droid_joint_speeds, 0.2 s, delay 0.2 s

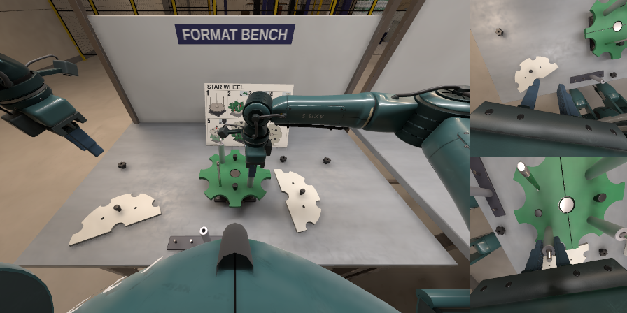R joints 93 24 -97 101 -88 84 -13, 429 -52 165, 0 0 -100, 100 0 0, 21. L joints 142 75 -122 119 -73 92 17, 375 328 310, 13 -6 -99, -42 -91 1, 35. Torso joints 414. Base. Head 0 45. Camera 111 0 544, 71 0 -71, 0 -100 0

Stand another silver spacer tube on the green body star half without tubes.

[0.00, 0.00, 0.00, 0.00, 0.00, 0.00, 0.00, 0.67, 0.00, 0.00, 0.00, 0.00, 0.00, 0.00, 0.00, 0.68, 0.000, 0.000, 0.000, 0.00, 0.00, 0.00]
